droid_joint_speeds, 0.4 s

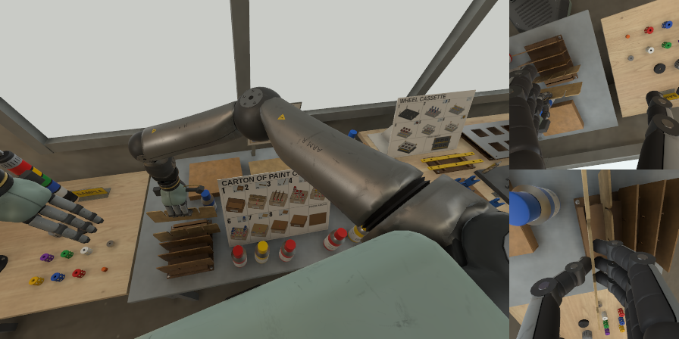R joints 89 -12 -114 64 -67 14 1, 499 113 169, -10 3 -99, -97 24 10, 0, tips 0 -10 145, 23 6 147, 0 6 147, -23 6 147. L joints 135 60 -130 121 -80 18 25, 440 341 375, -1 0 -100, 50 86 -1, 126, tips 0 76 145, 23 -74 147, 0 -74 147, -23 -74 147. Torso joints 865. Base. Camera 126 -22 804, 57 -21 -79, -34 -94 0

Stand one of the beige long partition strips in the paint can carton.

[0.55, 0.21, 0.18, 0.38, -0.15, 0.33, 0.74, 1.00, 0.000, 0.000, 0.000, 0.000, 0.000, 0.000, 0.000, 0.000, 0.000, 0.000, 0.000, 0.000, 0.00, 0.01, 0.00, 0.00, 0.00, 0.00, -0.01, 0.00, 0.000, 0.000, 0.000, 0.000, 0.000, 0.000, 0.000, 0.000, 0.000, 0.000, 0.000, 0.000, -0.001, 0.000, 0.000, 0.000]
